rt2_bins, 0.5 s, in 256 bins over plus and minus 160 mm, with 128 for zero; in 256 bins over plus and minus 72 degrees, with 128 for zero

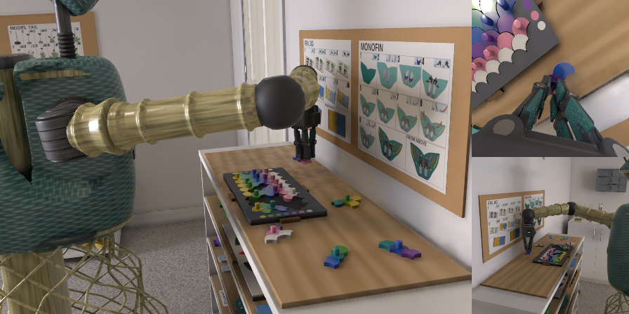R 727 28 89, 1 0 -100, 77 64 0, 12. Base. Camera 330 -1420 479, 12 96 -26, 99 -13 -5

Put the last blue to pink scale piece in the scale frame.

0 88 28 132 128 128 155 255 128 128 128
